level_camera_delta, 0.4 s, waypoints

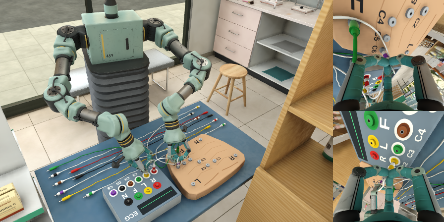R -54 825 683, 46 88 -11, -23 23 95, 1, tips 0 -8 133, 5 4 130, -8 7 133. L 83 839 743, 21 88 -43, 97 -24 -1, 1, tips 0 8 133, 6 -3 130, -7 -7 133. Base. Camera 929, 2 61 79, 100 -4 0

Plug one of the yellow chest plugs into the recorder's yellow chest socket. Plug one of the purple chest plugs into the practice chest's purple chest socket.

R499519500501500501499t500509494i495496496m511492491 L500519502501500500499t500491494i494504495m511509490 B500500500
